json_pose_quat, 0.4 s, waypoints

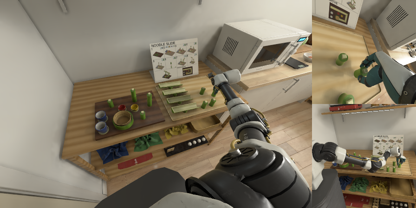R 429 -732 871, 0 -1 -100, 66 -75 0, 25, tips 15 24 125, 24 64 126, 6 65 125, -10 40 60, -21 40 55. Base. Head -29 47. Camera 77 -45 1450, 57 -32 -75, -48 -88 1
{"arm": {"position": [0.429, -0.732, 0.871], "rotation": [0.002, 0.936, 0.352, -0.002], "gripper": 0.025, "thumb": [0.015, 0.024, 0.125], "index": [0.024, 0.064, 0.126], "middle": [0.006, 0.065, 0.125], "ring": [-0.010, 0.040, 0.060], "little": [-0.021, 0.040, 0.055]}, "base": [0.000, 0.000, 0.000], "head": [-0.499, 0.819]}

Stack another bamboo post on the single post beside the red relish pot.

{"arm": {"position": [0.459, -0.649, 0.898], "rotation": [0.000, 0.900, 0.436, 0.002], "gripper": 0.010, "thumb": [0.016, 0.035, 0.123], "index": [0.023, 0.058, 0.125], "middle": [0.006, 0.062, 0.124], "ring": [-0.010, 0.041, 0.057], "little": [-0.021, 0.041, 0.052]}}
